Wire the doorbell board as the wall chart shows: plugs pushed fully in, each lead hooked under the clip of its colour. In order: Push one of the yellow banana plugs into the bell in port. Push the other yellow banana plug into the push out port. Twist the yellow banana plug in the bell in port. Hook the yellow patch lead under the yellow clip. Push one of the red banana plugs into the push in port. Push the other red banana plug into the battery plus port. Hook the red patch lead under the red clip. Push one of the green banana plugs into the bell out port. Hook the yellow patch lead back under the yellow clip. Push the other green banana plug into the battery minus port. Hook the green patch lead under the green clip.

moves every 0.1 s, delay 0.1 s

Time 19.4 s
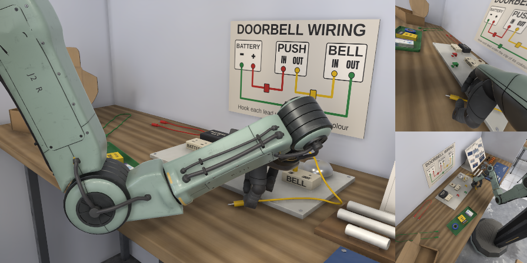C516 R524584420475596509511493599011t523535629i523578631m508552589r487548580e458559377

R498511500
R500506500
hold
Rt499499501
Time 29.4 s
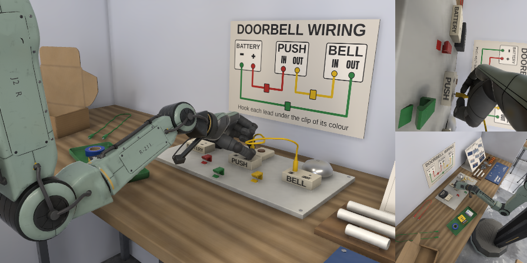C516 R537574470585553496514484598003t522540629i524572630m508553589r487548580e432563378

Ri500496500
Rt500503500i500496500
Rt501503498i501496498
Rt502512494i503488494m500500497r500500497
Rt503519489i504482489m500500496r500500496
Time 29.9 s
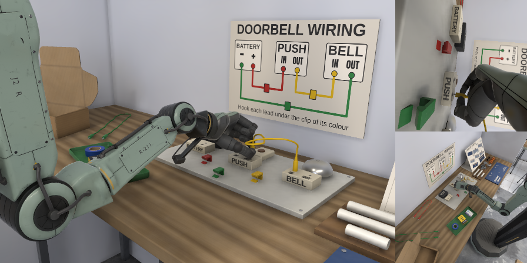C516 R537574470585553496514484598000t523542628i525568630m508553589r487548579e432563378

Rt503521488i504480488
R500504500t503521488m500500496r500500496
R500507499m500500496
R500510499m500500496r500500497
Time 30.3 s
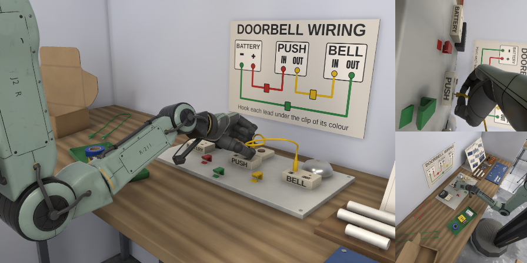C516 R537574470585552496514484598000t522544628i525567630m508553584r487548575e432563378

R501512499m500500496r500501497
R501514499
R501515498m500500496r500501497
hold
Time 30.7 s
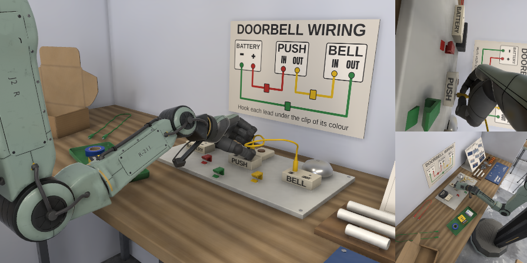C516 R537576470585552497514484598000t520544627i525567629m508553580r487549571e432563378

Rt506520489m500501497r500501497
R501510498
hold
R501508498r500502499
R500503499
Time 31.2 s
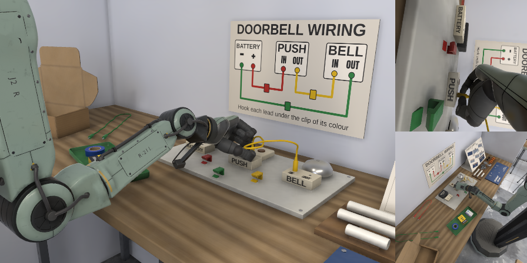C516 R537576470585552497514483598000t520544627i525567629m508554576r487550568e432563378

R500498500t504514493i503486493r500501500
R500498500t501504498i501496498r500499500
Rt499500499i500501500r500498501
hold
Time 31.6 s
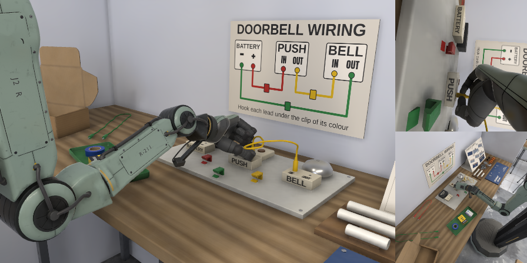C516 R537576470585553496514485598000t520543628i525568630m508554576r487551568e432563378

Rt499500499
Rt500499499i500500499
Rt500497500i500503500
Rt501494501i499506500m500499504r500499504
Ri499507500m500500507r500499506
R500500500t502497501i499504501m500500507r500499507
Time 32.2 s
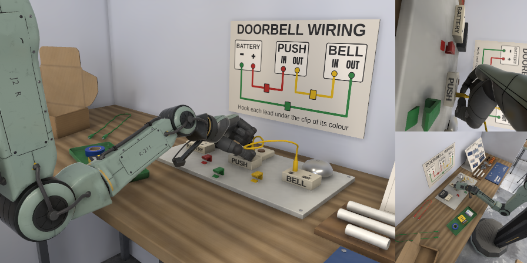C516 R537575470585552496514484598006t520538628i524573630m508553578r487549570e432563378

R500500500500501500500m499500507r500499507
R500500500500508501500t501501500m499499506
R500499501500515502500m500499505r500500504
R500498501500517502500m500500503
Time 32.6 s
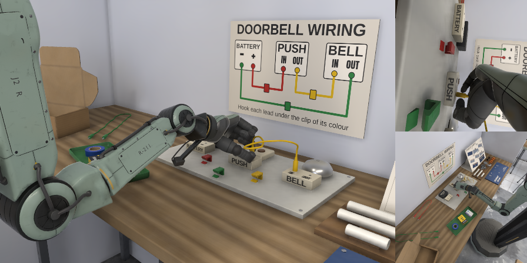C516 R537575470584554489522484596008t522537628i523576631m508552587r487548578e433563380

R500499501500521502500m500500502
R500500501501526502500
R500500501502529502500
R501500501502530503500m500501501
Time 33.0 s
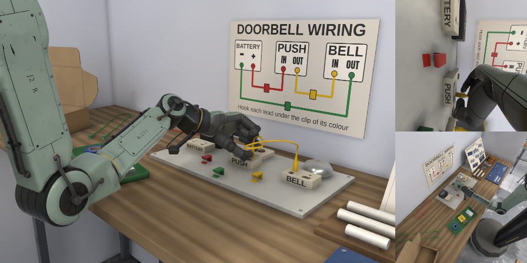C516 R537575469576556467549484586008t522537628i523576631m508552589r487548580e437562388

R501500501502530503500
R500500501502530503500t500499501i500499500
R500499500501521502500t500503501i500495500m500500501
R500499500500509501500i501495500
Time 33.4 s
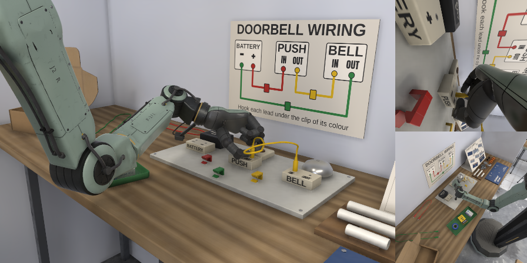C516 R536575468552560440582484555008t522537628i523576631m508553589r487548580e445557407

Rt501504500i501495500
Rt501503500i501494500
Ri500497500
Rt500503499i500500499
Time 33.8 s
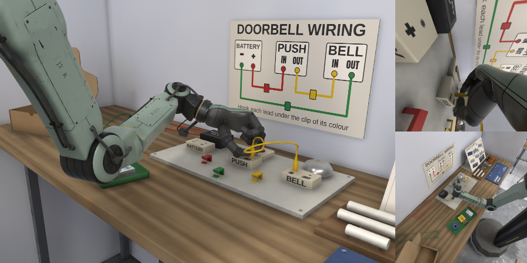C516 R535575468547561436586484548002t522541629i524571631m508552590r487548580e446555411

Rt500504499
Rt500505497i501493497m500500499r500500499
Rt502512493i503484492m500500496r500500497
Rt502519488i504478487r500500496
